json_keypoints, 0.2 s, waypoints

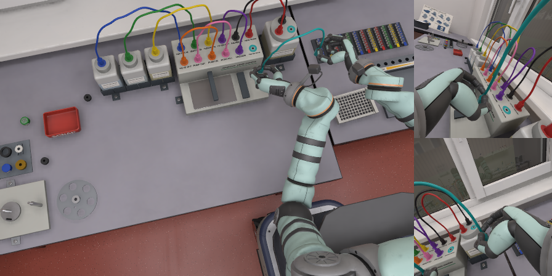R 592 23 918, 44 78 -44, 86 -51 -4, 0, tips 14 32 90, 16 47 91, 5 37 53. L 595 167 872, 90 -2 -44, 0 -100 4, 0, tips 14 -31 90, 16 -46 92, 5 -38 53. Base. Camera 191 412 1801, 25 -6 -97, -22 -98 0
{"right": {"points": [539.3, -70.7, 970.6, 583.4, 28.5, 918.5, 600.7, 18.4, 917.7], "thumb": [14.4, 32.2, 89.8], "index": [16.0, 47.0, 91.3], "middle": [5.3, 37.5, 52.9]}, "left": {"points": [487.1, 168.7, 924.8, 595.1, 156.7, 872.9, 595.1, 176.7, 872.1], "thumb": [13.7, -31.5, 90.4], "index": [15.9, -46.3, 92.1], "middle": [5.3, -37.7, 53.4]}, "base": [0.0, 0.0, 0.000]}

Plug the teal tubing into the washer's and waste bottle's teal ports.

{"right": {"points": [552.3, -70.9, 971.1, 596.5, 28.3, 919.0, 613.7, 18.2, 918.2], "thumb": [15.0, 36.3, 87.7], "index": [16.2, 42.8, 89.3], "middle": [5.2, 37.5, 52.7]}, "left": {"points": [495.0, 168.1, 924.4, 603.0, 156.1, 872.4, 603.0, 176.1, 871.6], "thumb": [15.3, -35.9, 88.8], "index": [16.6, -41.7, 89.6], "middle": [5.4, -37.7, 53.5]}, "base": [0.0, 0.2, 0.000]}
